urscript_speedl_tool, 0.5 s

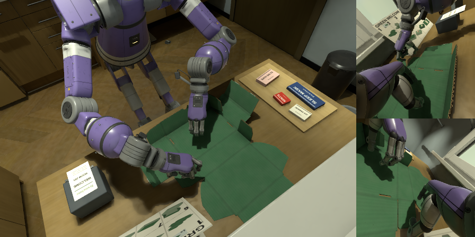R -35 683 281, 14 98 -11, 99 -13 10, 33, tips 15 13 109, 15 80 110, 6 43 74, -10 40 66. L 5 664 470, 0 100 0, 12 0 99, 46, tips 16 -20 124, 21 -80 125, 4 -82 125, -12 -83 122. Base. Camera 722, -7 79 60, 100 9 0

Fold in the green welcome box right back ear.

speedl(in_tool([-0.028, -0.019, 0.050, -0.02, -0.03, 0.01]), a=5) # right
rq_move(166) # right
set_thumb([0.000, 0.000, 0.000]) # right
set_index([0.000, 0.000, 0.000]) # right
set_middle([0.000, 0.000, 0.000]) # right
set_ring([0.000, 0.000, 0.000]) # right
speedl(in_tool([0.007, -0.006, 0.067, 0.00, 0.00, -0.01]), a=5) # left
rq_move(116) # left
set_thumb([-0.001, 0.014, 0.002]) # left
set_index([0.001, -0.006, 0.000]) # left
set_middle([0.000, 0.000, 0.000]) # left
set_ring([0.000, 0.002, 0.000]) # left
set_base([0.000, 0.000, 0.000])
